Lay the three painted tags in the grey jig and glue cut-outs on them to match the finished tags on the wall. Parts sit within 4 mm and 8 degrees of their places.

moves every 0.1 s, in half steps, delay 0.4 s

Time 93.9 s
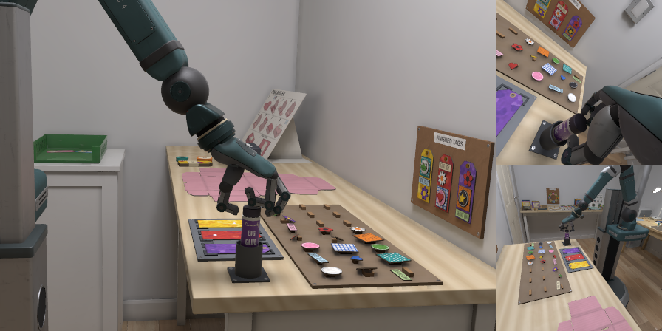C510 R501556476500600500599500490026t516518607i517575608m506543572e413438481

R500490500
R500482500t499497501i499504501
R504468501
R514462503500498500500t500497501
R539472510500496500500t500499501
R564492518500494500500
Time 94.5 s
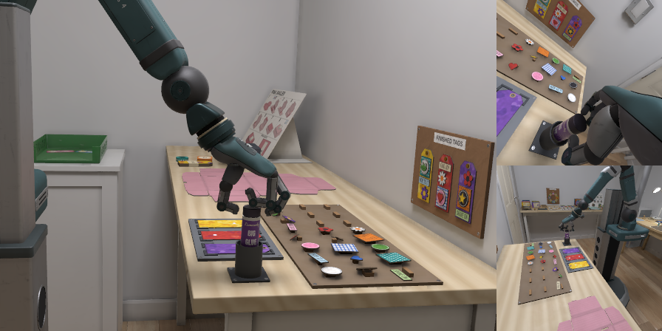C510 R501556476500600500599500490026t516518607i517575608m506543574e412438481

R584512521500494500500
R591524524500494500500
R591538526500494500500
R586550526501494498500
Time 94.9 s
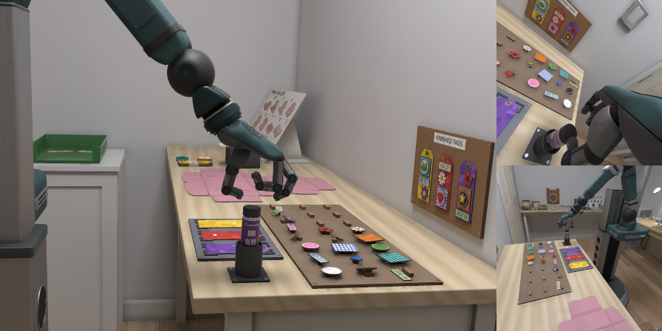C510 R505549477500600500600500491031t516515608i516579609m506543574e410437481

R585558524501496498500
R583560523501496498500
R580558521501496498500
R571554521499496497500
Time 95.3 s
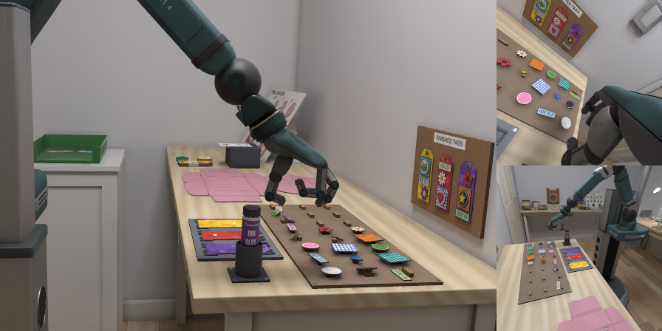C510 R524554481499600500600501496031t516515608i516579609m506543574e427445482

R556542517
R539530510501498498500
R519514505
R506504502
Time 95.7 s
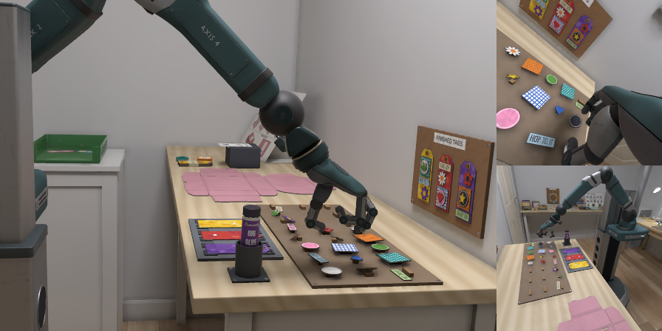C510 R542566486499600500600501499031t516515608i516579609m506543574e444459483

hold
hold
B505500500
B517500500
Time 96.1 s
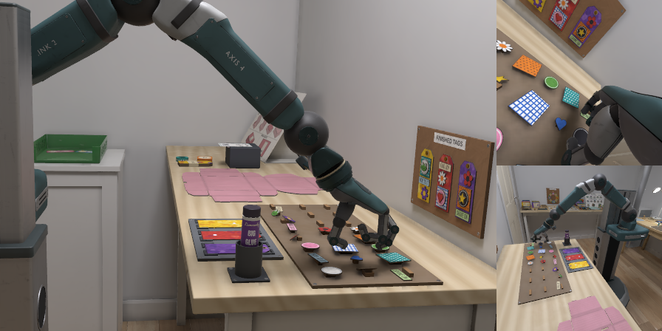C510 R551573489499600500600501501031t516515608i516579609m506543574e451467484

B532500500
B542500500
B542500500
B531500500
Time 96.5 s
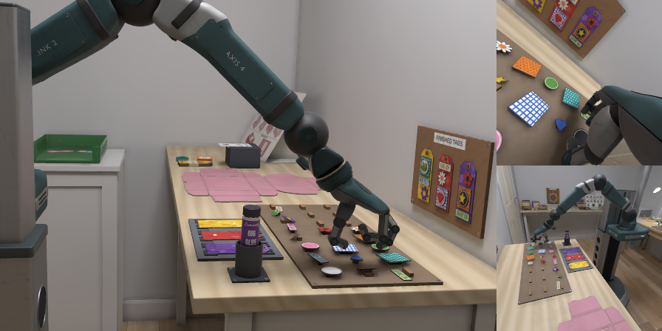C510 R551573489500600500600500501031t516515608i516579609m506543574e451467485

B514500500
hold
hold
hold
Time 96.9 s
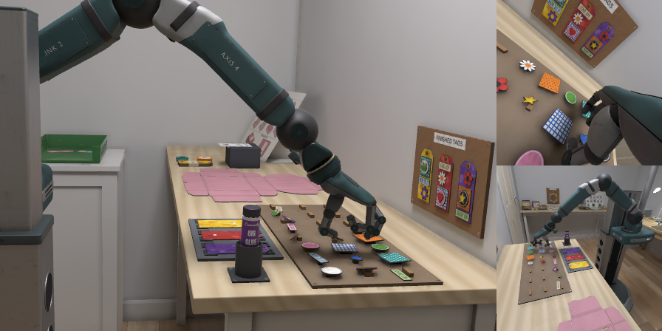C510 R548573506500600500600500501031t516515608i516579609m506543574e448467501

hold
hold
hold
hold
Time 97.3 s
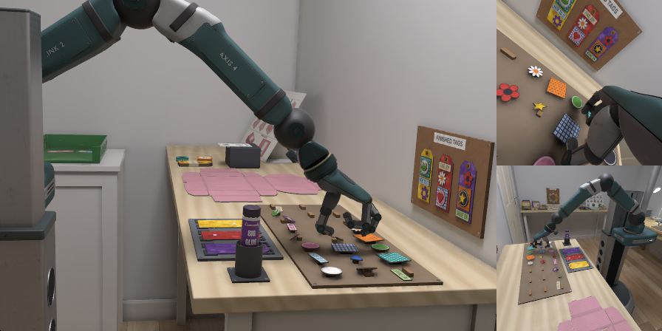C510 R547573508500600500600500501031t516515608i516579609m506543574e448467504

R500516500
R498530499
R499530502
R499522502
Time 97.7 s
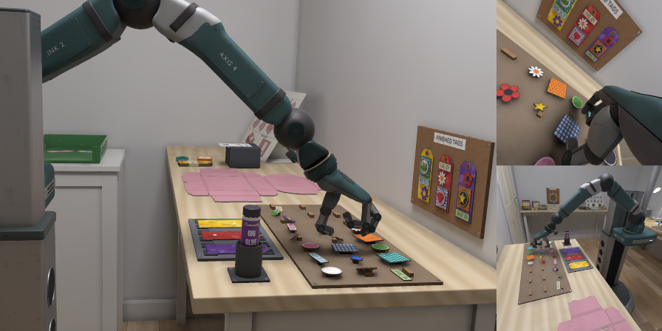C510 R547573509500600500600500501031t516515608i516579609m506543574e448467504

R500514500
R501508498
R500504500
hold
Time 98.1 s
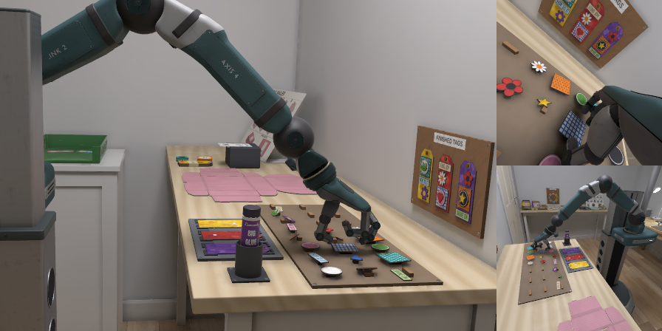C510 R547578509500600500600500501031t516515608i516579609m506543574e449470504

hold
Rt501504498i501495499
hold
Rt501504498
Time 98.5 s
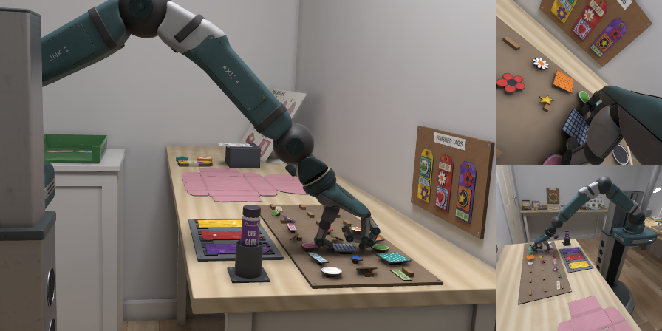C510 R547580509500600500600500501031t516515608i516579609m506543574e450471504

Rt500501500
Rt500503500i500497499m500500498
Rm500500497
Rt500503499m500500497
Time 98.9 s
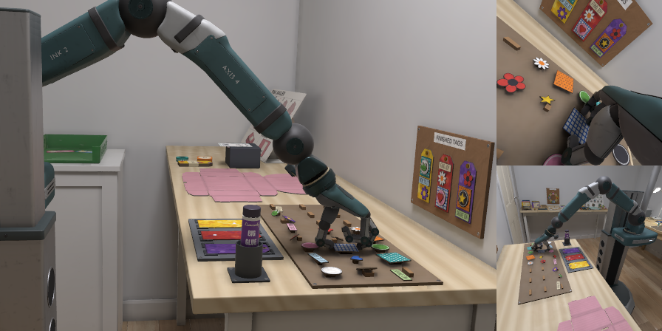C510 R547580509500600500600500501026t516518607i516575608m506543574e450471504

Rm500500497
Rm500500497
Rm500500497
Rm500500497
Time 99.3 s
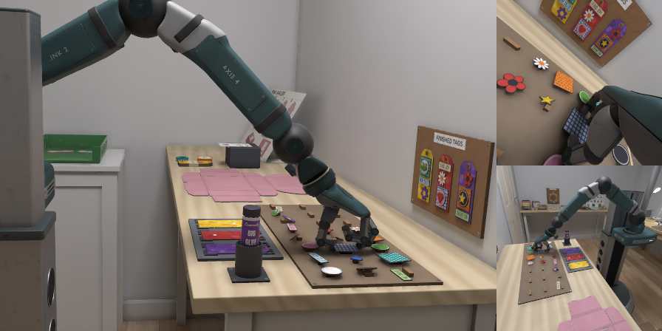C510 R547580509500600500600500501025t516519607i516574607m506544572e450471504

R500498500
R500492500
R498484499
R489470502
R476460506500498500500
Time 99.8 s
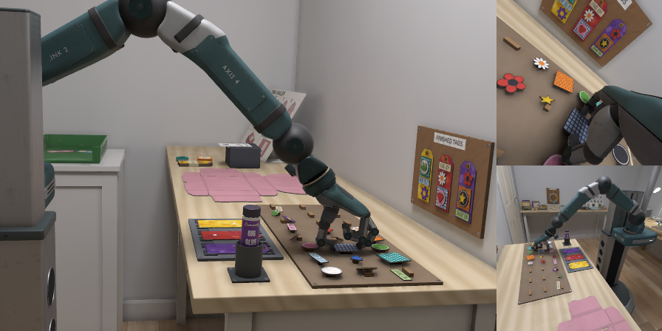C510 R547580509500600500600500501025t517519607i516575607m506544568e450471504

R445470516
R416488524500496500500
R401498529500494500500
R396502531502494501500
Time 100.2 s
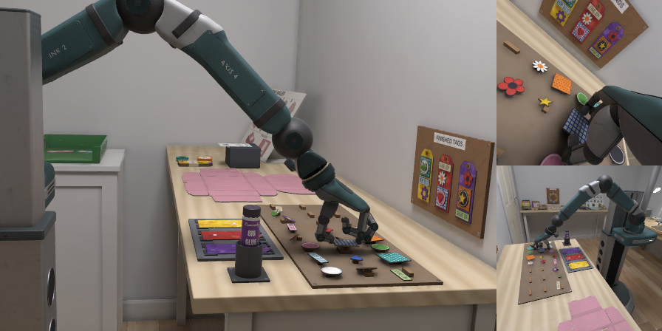C510 R546576509500600500600500501025t517519606i516575608m506544567e448468504

R392504532501494503500
R392504532501492503500
R393502534501492503500
R393502534501492503500
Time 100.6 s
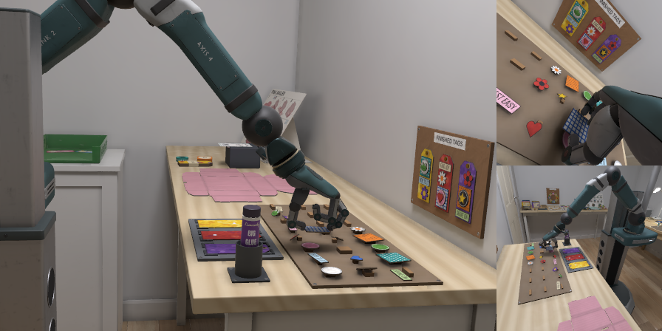C510 R530572513501600500600499504025t517519606i516575608m506544567e439457506

R396504531502490501500
R403504530500490500500
R424502525501492503500
R448502519501494503500
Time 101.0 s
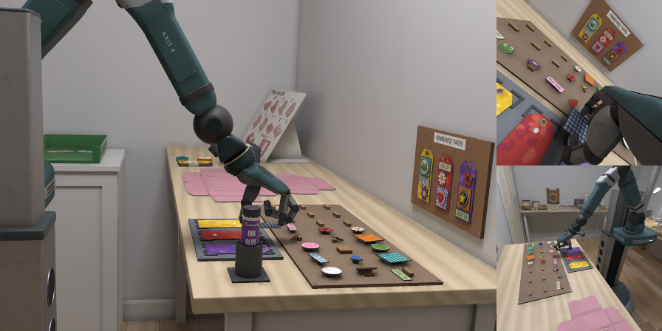C510 R507573520500600501600500509025t517519606i516575608m506544567e428448508

R474502512
R492500503
hold
hold
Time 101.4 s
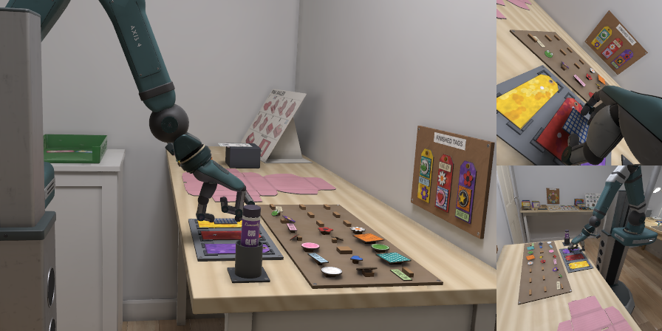C510 R486573526501600501599499515025t517519606i516575608m506544567e419443510

R501518503
R501534503
R502530501
R500520500
